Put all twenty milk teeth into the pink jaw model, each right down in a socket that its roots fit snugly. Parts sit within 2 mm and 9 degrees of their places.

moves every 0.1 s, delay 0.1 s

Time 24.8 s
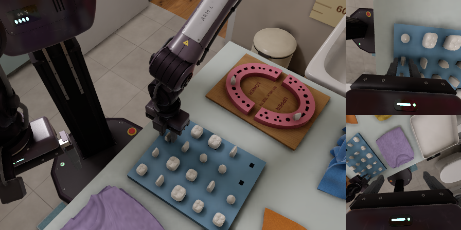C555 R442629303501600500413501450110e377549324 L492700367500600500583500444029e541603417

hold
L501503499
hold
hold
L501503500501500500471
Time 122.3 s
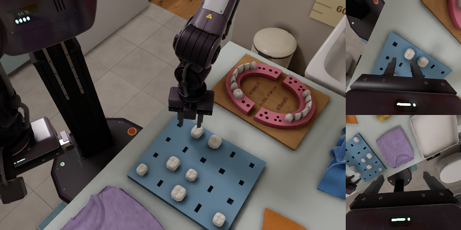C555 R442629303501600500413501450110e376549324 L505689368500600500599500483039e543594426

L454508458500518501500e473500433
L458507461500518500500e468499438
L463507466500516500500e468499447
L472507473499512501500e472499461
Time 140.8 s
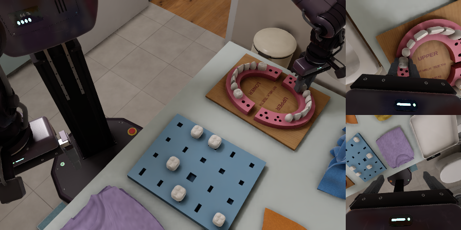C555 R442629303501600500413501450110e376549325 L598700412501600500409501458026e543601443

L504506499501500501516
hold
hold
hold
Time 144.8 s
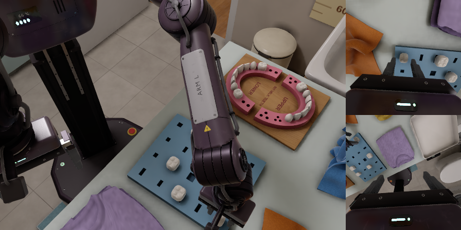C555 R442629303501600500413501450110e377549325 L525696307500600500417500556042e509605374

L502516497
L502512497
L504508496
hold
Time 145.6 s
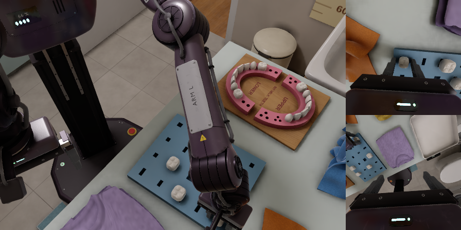C555 R442629303501600500413501450110e377549325 L525702307500600500417500556042e506609373

L503503496500500500460
L502503497
L502503497501499501463
hold
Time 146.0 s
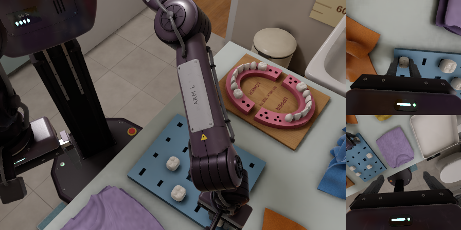C555 R442629303501600500413501450110e376549325 L525702307501600499417501556026e507609374

hold
L503499496
L503491496
L503482496
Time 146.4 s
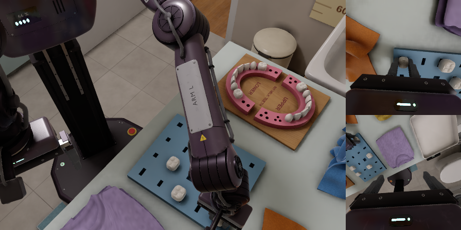C555 R442629303501600500413501450110e377549325 L525702308500600500417500556026e506609373

L503476498
L504475503501496500500
L508477508501490500500
L515484518500482501500
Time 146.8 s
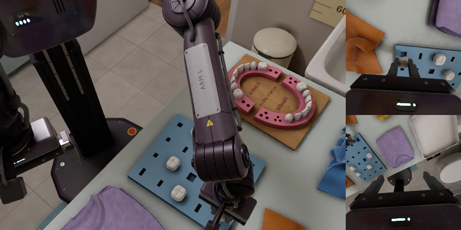C555 R442629303501600500413501450110e376549325 L525691308501600500416501554026e512601376

L523490529500475501500
L530496538500470501500e539483541
L533501544501466501500
L534503547501465501500e532487548
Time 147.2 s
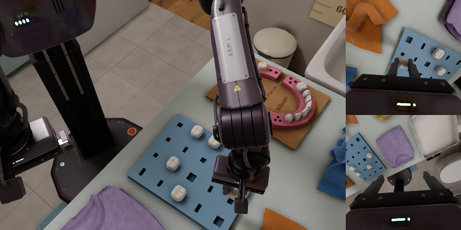C555 R442629303501600500413501450110e377549325 L534685321500600500402501521026e527595390

L533503547500466500500e527487549
L532502547501465500500
L533501547501465501500
L533502547500465501500
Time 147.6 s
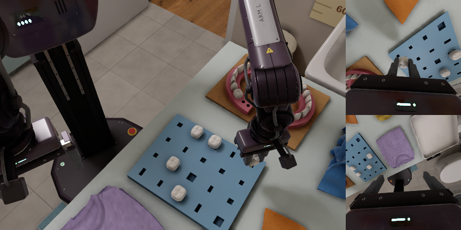C555 R442629303501600500413501450110e376549325 L548685343500600500406500467026e538593410

L534503547500465500500
L535503548501465500500
L534504546501466501500
L531504540501469500500
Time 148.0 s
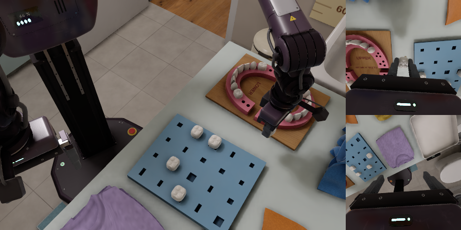C555 R442629303501600500413501450110e376549325 L562685365500600500436500423026e543595429

L526503534501473500500
L519503524500480500500
L513503515500487500500
L507502507500494500500
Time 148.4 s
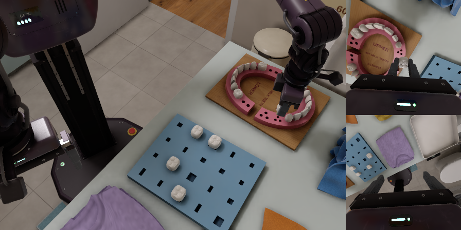C555 R442629303501600500413501450110e376550325 L573685381500600500472500404026e544597441

hold
hold
hold
Re482494499 L503511499e500494506
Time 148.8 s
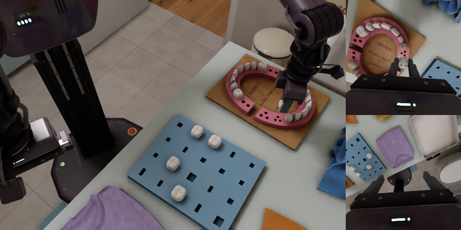C555 R442629303501600500413501450110e376549325 L574685383501600500477500403026e544597442

L503520499
L503524498
L502524498
L502520499
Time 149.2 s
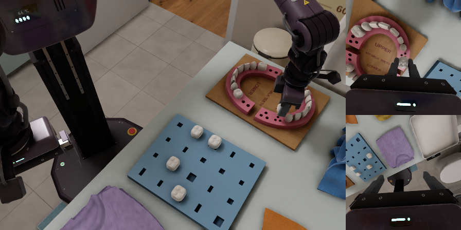C555 R442629303501600500413501450110e376549324 L574691383500600500477500403026e544598440

L502516500
L502514499
L502512499
L502511499
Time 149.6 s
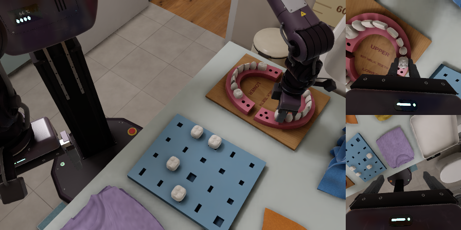C555 R442629303501600500413501450110e376549324 L575698383500600500477500403026e544600439

L502510499
L502508499
hold
hold
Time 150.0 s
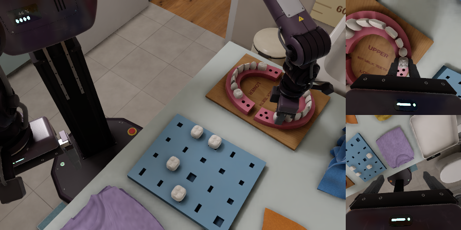C555 R442629303501600500413501450110e376549324 L574700383501600500477500403026e544601438

L502505499500499501519
hold
hold
hold
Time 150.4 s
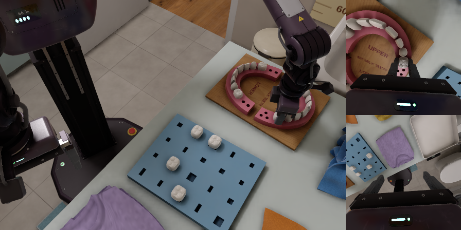C555 R442629303501600500413501450110e376549324 L574700383500600500478500402026e544601437

hold
L503503499
hold
hold
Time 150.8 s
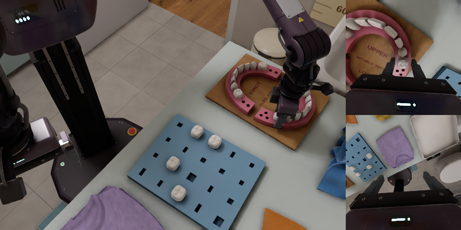C555 R442629303501600500413501450110e376549324 L574701383500600500478500402045e544601437

L502497499
L502486499
L500479498501498500500
L494477497501495500500
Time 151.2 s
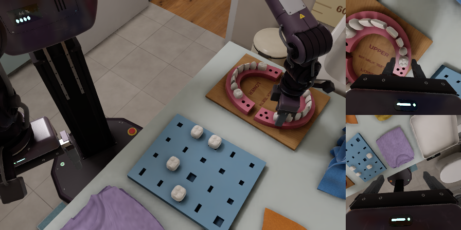C555 R442629303501600500413501450110e376549324 L574698383500600500478500402045e544600439

L484481495500489501500
L473488493500481501500
L462495491500475500500
L452500490500472500500
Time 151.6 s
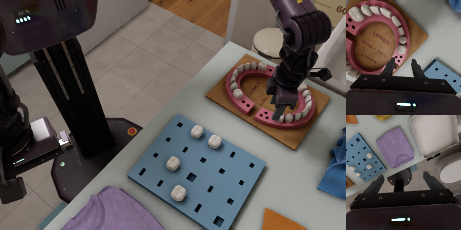C555 R442629303501600500413501450110e376549324 L567688381500600500495500400045e543597443

L448504489500471501500e500497507
L446506488500470501500e500498500
L446508488500470501500e501499493
L446510489500470501500
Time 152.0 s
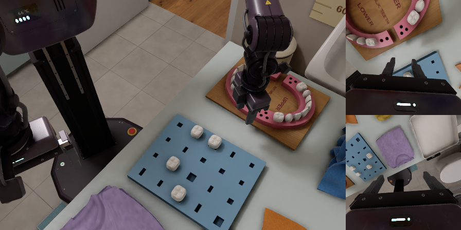C555 R442629303501600500413501450110e376549324 L543688377501600500538500408045e543598444

L450510489500471501500
L456511491500474501500
L466510493500479501500
L477508495500485501500
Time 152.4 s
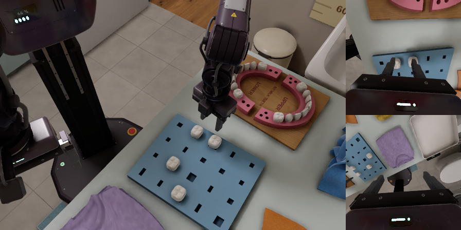C555 R442629303501600500413501450110e376549324 L521692373501600500574499432045e544600437

L488505496500492501500
L496503498500497501500
L500503499
hold
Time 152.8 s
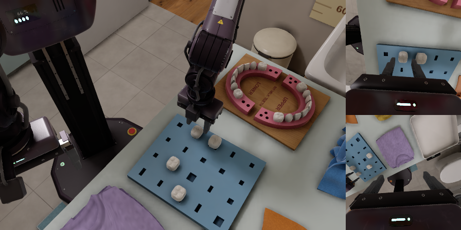C555 R442629303501600500413501450110e377549324 L513693371501600500583499444045e543602434

hold
L501508498
L501515499
L501518499
